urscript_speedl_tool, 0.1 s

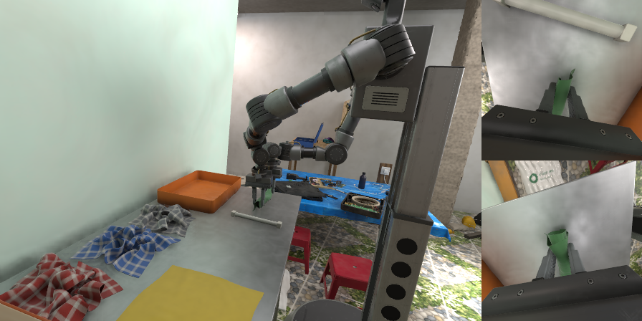R 179 416 1239, 6 100 -2, 94 -7 -34, 24. L 112 414 1066, 7 100 -1, -94 7 34, 24. Base. Camera 452, 2 21 98, 100 -8 0

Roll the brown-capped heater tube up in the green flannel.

speedl(in_tool([-0.001, 0.007, -0.032, -0.27, 0.03, -0.01]), a=5) # right
rq_move(206) # right
speedl(in_tool([-0.001, -0.005, -0.033, 0.27, 0.01, 0.00]), a=5) # left
rq_move(205) # left
set_base([0.000, 0.000, 0.00])
